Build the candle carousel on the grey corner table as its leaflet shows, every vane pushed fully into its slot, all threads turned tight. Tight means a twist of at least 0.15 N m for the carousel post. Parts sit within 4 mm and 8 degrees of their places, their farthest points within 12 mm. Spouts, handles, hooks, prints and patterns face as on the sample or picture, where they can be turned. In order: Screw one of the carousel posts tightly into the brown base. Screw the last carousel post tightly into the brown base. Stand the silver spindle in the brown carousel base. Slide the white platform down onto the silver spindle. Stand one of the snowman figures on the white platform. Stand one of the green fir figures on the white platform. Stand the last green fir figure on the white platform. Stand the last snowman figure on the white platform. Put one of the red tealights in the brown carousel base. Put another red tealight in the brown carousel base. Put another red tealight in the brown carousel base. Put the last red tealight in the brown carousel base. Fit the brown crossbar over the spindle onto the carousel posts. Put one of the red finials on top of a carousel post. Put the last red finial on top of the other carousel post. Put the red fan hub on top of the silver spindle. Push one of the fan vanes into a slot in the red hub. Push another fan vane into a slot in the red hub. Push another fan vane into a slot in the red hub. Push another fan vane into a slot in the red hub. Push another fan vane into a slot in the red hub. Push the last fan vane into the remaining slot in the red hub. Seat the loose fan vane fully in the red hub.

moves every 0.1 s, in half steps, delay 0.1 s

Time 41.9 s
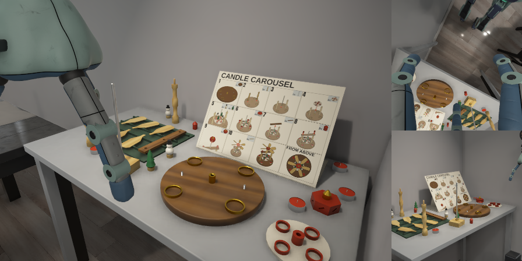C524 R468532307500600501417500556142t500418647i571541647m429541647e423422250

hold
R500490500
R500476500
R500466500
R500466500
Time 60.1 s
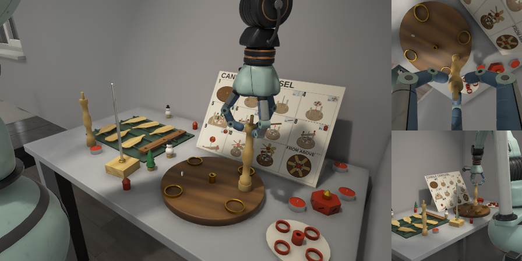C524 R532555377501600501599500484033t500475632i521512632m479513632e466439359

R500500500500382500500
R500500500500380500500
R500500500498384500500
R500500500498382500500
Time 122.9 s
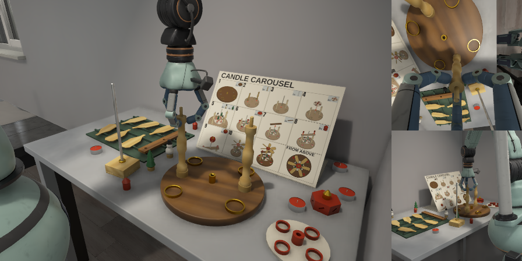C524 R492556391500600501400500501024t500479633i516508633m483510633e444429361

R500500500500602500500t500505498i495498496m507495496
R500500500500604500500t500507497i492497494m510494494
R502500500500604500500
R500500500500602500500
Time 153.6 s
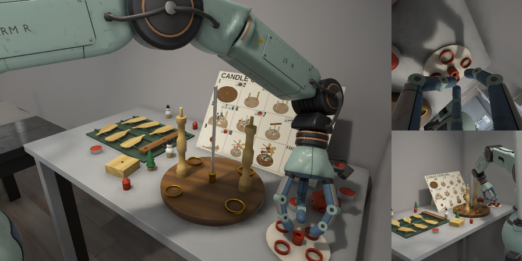C524 R552590342483585450471447420023t500491632i522512647m478512647e489500350

R500524500
R500512500
hold
hold
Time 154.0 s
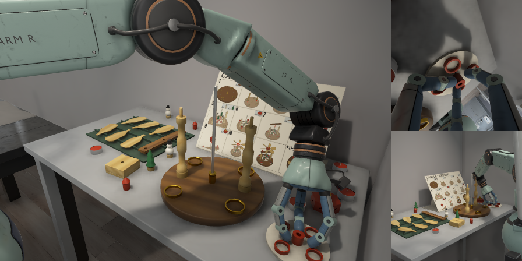C524 R552594342483585450471447420023t500491632i522512647m478512647e489502351

Ri492495500m509495500
Ri488493498m512493498
Ri488493498m512493498
Ri487493495m513492495
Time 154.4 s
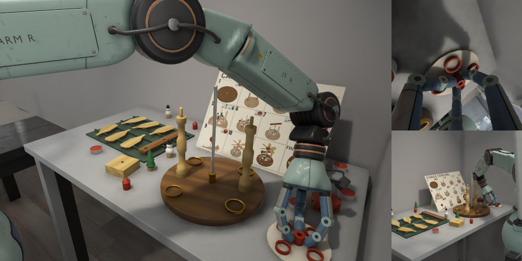C524 R552594342483585450471448420013t500491632i515508647m485508647e489502350

Ri485493494m515493494
hold
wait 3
R500480500
R500452500
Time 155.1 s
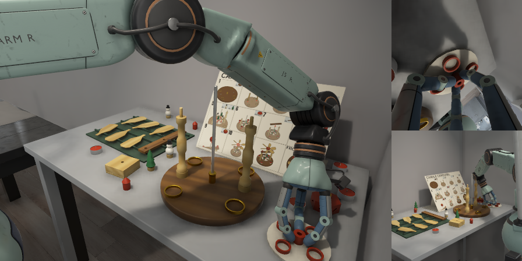C524 R552593342483585450471447420012t500489632i514506647m485506648e489501351

R500418500
R498396502
R485388511500500502500
R468394524
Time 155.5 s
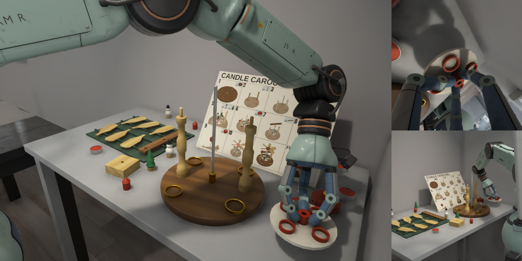C524 R552575342483585450471448420012t500489633i514506647m485506648e485485350

R451402534
R441408540
R436410543
R438410543
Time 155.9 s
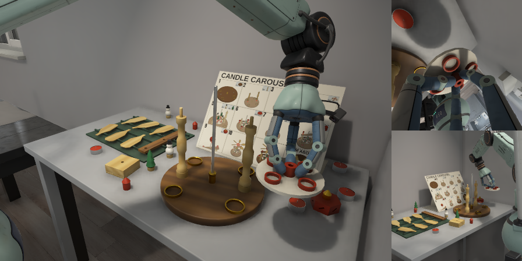C524 R540553350483585450472448420012t500489633i514506647m485506648e474466353

R441408542
R443406540
R445402538500502500500
R449400538
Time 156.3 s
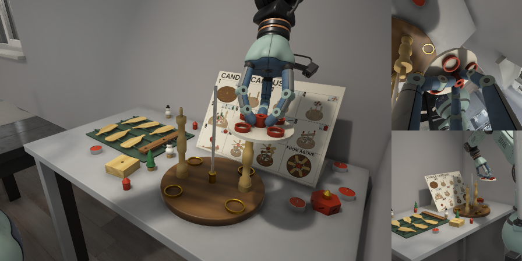C524 R528533359484585450471448420012t500489633i514506647m485506648e462452355

R449402536500502502500
R451410536
R456452531
R464498523
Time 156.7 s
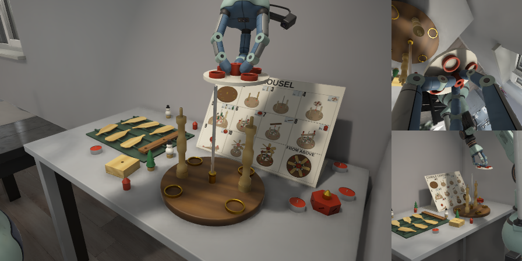C524 R516513367483585451471448420012t500489633i514506647m485506648e453444355

R481532515
R496540504
R500530500
hold
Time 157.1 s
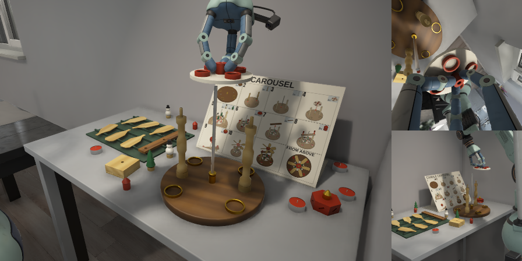C524 R513519369482585450471447420012t500489633i514506647m485506648e453444356

hold
hold
R500504520
R499510540498502500500
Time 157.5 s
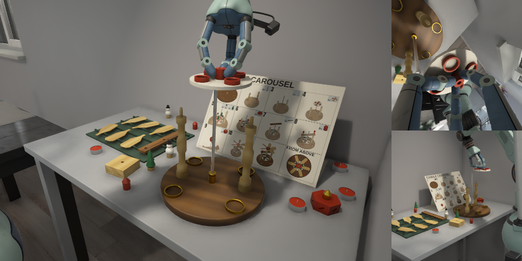C524 R513520370482585451471448420012t500489633i514506647m485506648e453445357

R498514554498502498500
R498514556
R496516552
R497518542
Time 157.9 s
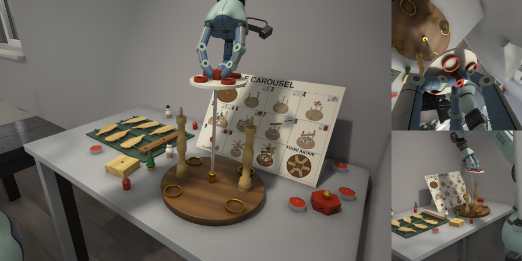C524 R512523382483585450470447421012t500489633i514506647m485506648e455451363

R500518526500502500500
R501514508
R500508500500500500500
hold
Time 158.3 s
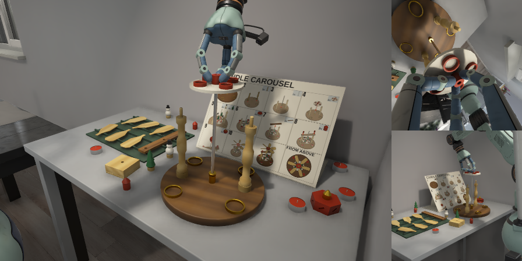C524 R512526385482585450469447421012t500489633i514506647m485506648e456454365

hold
hold
R500510500
R500522500
R500532500
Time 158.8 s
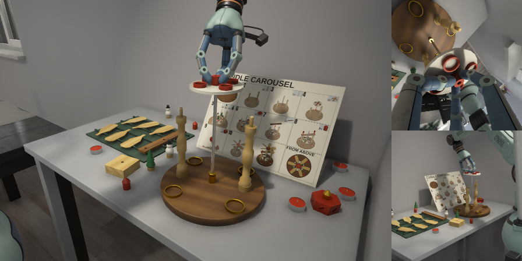C524 R512528385482585450469447421012t500489633i514506647m485506648e457454366

R500538500
R500546500
R500554500
R500560500
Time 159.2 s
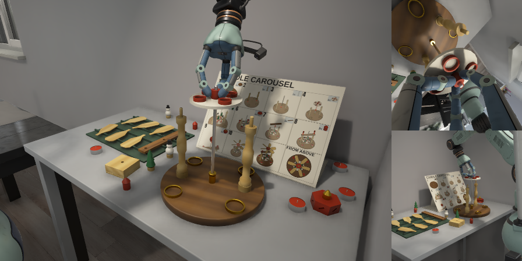C524 R512537385482585450469447421012t500489633i514506647m485506648e459457367

R500564500
R500572500
R500574500
R500578500
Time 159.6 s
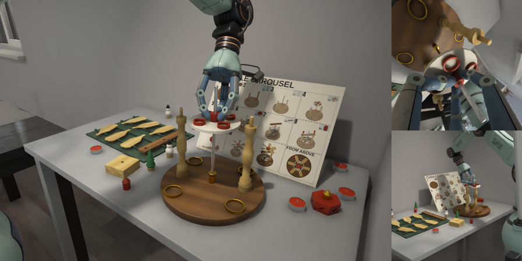C524 R512552385482585450469447421012t500489633i514506647m485506648e462463370

R500578500
R500578500
R500576500
R500568500
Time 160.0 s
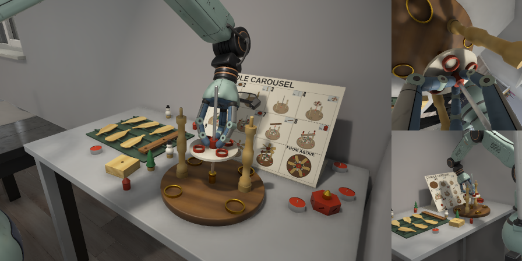C524 R512569385482584450469447421012t500489633i514506647m485506648e466472373

R500558500
R500542500
R500522500
R500510500
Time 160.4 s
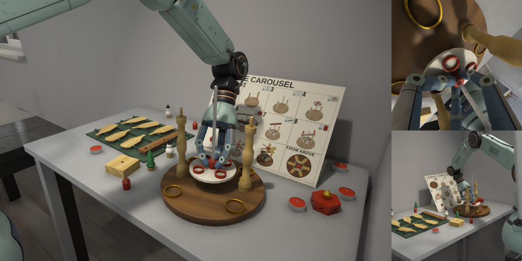C524 R512580385482585450469447421012t500489633i514506647m485506648e468477374

hold
hold
hold
Rt500500499i509505499m491505499
Rt500500499i508505499m492505499
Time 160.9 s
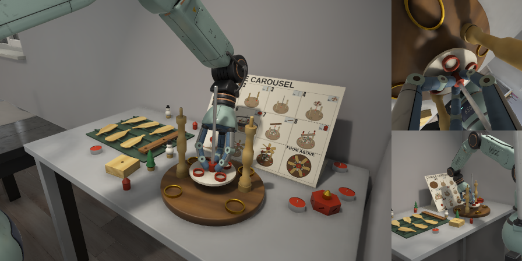C524 R512581385482585450469447421012t500489633i515506647m485506648e468477374

Rt500500501i508505498m492505498
Rt500500501i510506500m490506500
Ri508506501m492506501
Ri505504501m495504501
